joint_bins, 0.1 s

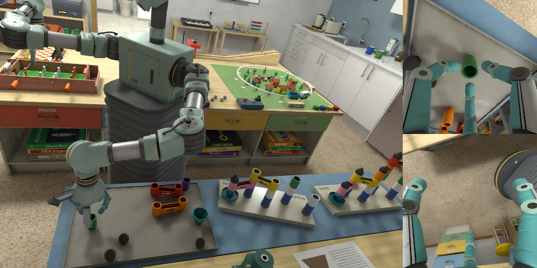R joints 97 25 74 115 36 124 -95, 164 -589 248, 0 0 -100, 0 100 0, 142, tips 0 -82 147, 71 41 147, -71 41 147. L joints 86 34 -98 81 -120 95 -59, 570 213 74, 0 0 -100, 20 -98 0, 44, tips 0 30 147, 26 -15 146, -26 -15 146. Torso joints 324. Base. Camera 906 669 777, -76 -33 -55, -50 85 17

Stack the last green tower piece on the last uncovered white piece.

128 128 128 128 128 128 128 255 128 128 128 128 128 128 128 128 128 127 128 128 127 128 127 128 47 128 122 128 122 131 128 134 131 128 128 128 128 128
